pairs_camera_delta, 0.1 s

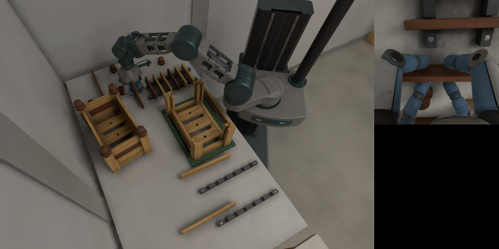R -266 -181 1210, -1 51 86, -33 81 -49, 40, tips 0 -30 157, 29 0 157, 0 30 158, -30 0 158. Base. Camera 979, 1 -51 -86

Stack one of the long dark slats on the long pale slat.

position x=+0 y=+0 z=+0 grip=-10 thumb thumb_x=+0 thumb_y=+5 thumb_z=+0 index index_x=-5 index_y=+0 index_z=+0 middle middle_x=+0 middle_y=-5 middle_z=+0 ring ring_x=+6 ring_y=+0 ring_z=+0 | base forward=+0 left=+0 turn_left=+0.0
